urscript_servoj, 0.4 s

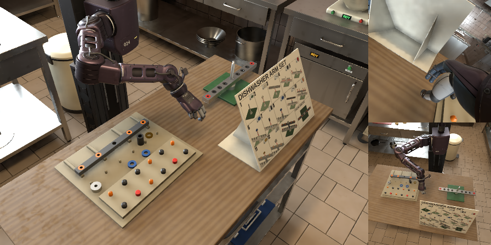R joints 101 53 -113 108 54 -52 88, 558 -176 93, 7 22 -97, 98 -20 3, 26, tips 13 20 104, 20 58 105, 5 58 105, -8 34 55, -18 33 50. Torso joints 671. Base. Camera 981 -1005 913, -37 64 -68, 86 51 1
servoj([1.7631, 0.9224, -1.9756, 1.8890, 0.9354, -0.9038, 1.5318])
rq_move(174)
set_thumb([0.013, 0.020, 0.104])
set_index([0.020, 0.058, 0.105])
set_middle([0.005, 0.058, 0.105])
set_ring([-0.008, 0.034, 0.055])
set_little([-0.018, 0.033, 0.050])
set_torso([0.671])
set_base([0.000, 0.000, 0.0000])

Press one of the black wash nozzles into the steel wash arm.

servoj([1.8106, 1.0772, -2.0654, 1.7637, 1.0274, -0.8058, 1.2196])
rq_move(165)
set_thumb([0.013, 0.019, 0.104])
set_index([0.020, 0.060, 0.105])
set_middle([0.005, 0.060, 0.105])
set_ring([-0.008, 0.034, 0.056])
set_little([-0.018, 0.033, 0.049])
set_torso([0.672])
set_base([0.000, 0.000, -0.0007])
